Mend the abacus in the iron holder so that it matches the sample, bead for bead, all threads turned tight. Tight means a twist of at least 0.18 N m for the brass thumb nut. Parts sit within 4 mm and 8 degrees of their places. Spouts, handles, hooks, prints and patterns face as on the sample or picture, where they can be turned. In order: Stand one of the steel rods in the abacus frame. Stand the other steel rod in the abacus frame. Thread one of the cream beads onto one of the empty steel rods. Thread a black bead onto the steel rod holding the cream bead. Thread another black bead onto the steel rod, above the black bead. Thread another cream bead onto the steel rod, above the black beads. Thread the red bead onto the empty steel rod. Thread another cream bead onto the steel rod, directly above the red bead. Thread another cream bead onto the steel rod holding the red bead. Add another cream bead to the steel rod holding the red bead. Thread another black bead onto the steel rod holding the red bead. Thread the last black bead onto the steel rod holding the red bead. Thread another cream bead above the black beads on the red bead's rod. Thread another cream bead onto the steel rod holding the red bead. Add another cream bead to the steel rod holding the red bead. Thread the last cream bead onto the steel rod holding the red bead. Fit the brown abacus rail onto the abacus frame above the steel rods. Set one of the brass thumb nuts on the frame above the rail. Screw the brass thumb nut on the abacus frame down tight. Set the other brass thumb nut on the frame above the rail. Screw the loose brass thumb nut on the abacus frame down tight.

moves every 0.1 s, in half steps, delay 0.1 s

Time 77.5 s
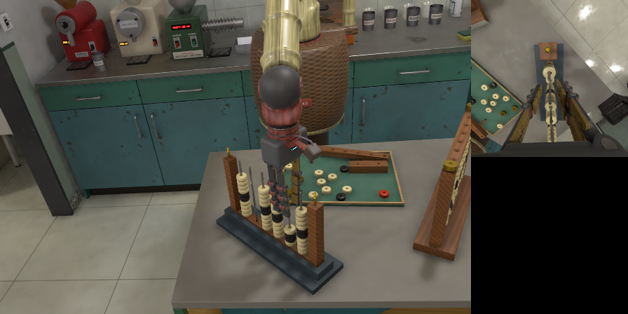C533 R514648431500600499425499434034e528532527

R534422527502490498500
R566460548502484500500
R587502564502480500500
R589526564500476500500
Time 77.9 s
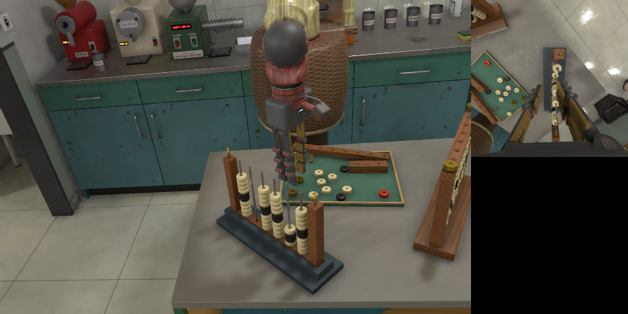C533 R523632437500600500430500428031e534516535

R585546564500476500500
R581552559500476500500
R579558559502476498500
R577560559502476498500
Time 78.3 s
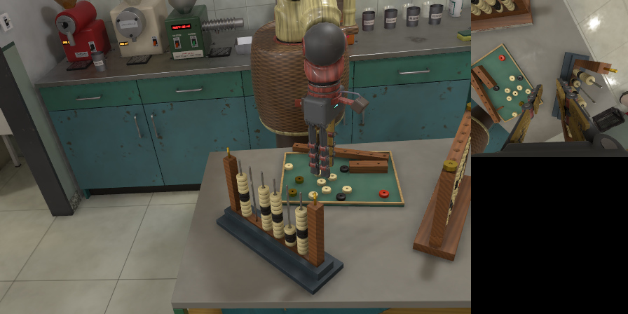C533 R541642449500600499444499417031e543513538

R575562559500478500500
R575560557500478500500
R575562557500478498500
R573564557500478498500
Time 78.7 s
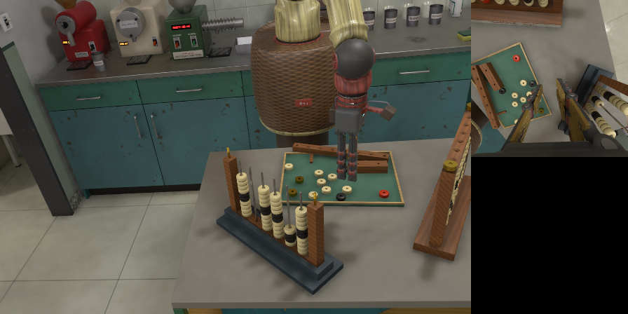C533 R556654459499600500457500410031e550514539

R571566557500478498500
R569566554500478498500
R566562552500478498500
R560554548500480500500
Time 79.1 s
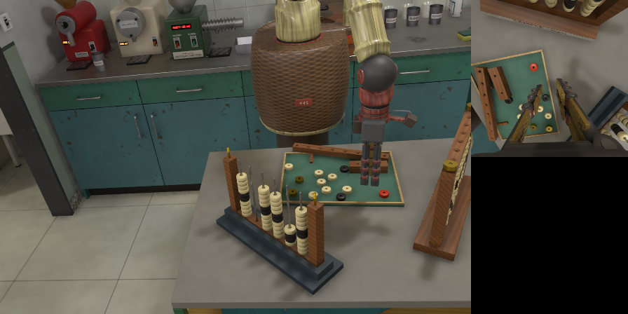C533 R574670471500600500474500403031e562521538

R545542536500486500500
R530526525500490498500
R513512513
hold
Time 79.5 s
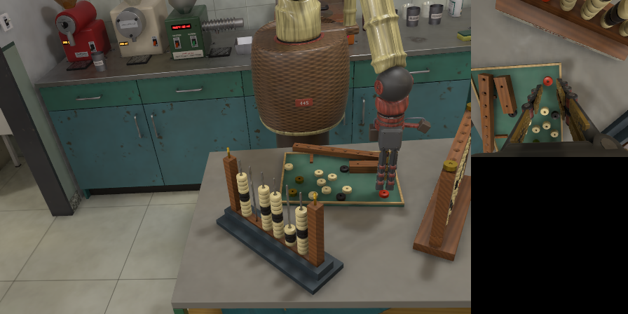C533 R583679477500600500484500401031e567524538

hold
Re505498484
hold
hold
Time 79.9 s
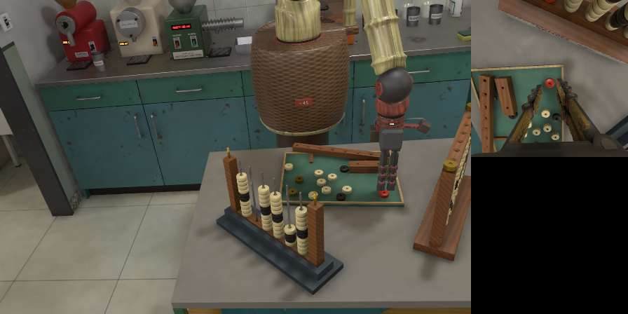C533 R583679478500600501484501401031e567524538

hold
hold
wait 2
R496496500
hold
